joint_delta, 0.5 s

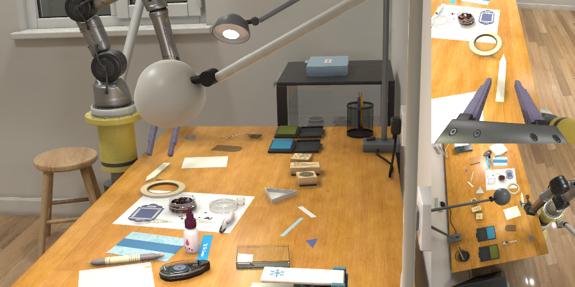R joints -5 -20 80 109 -67 44 -16, 178 -138 800, -7 -65 -76, -99 11 0, 52. Camera 727 -1833 1351, -21 93 -29, 98 21 -6

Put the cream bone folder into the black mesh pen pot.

R492512518481497495516500
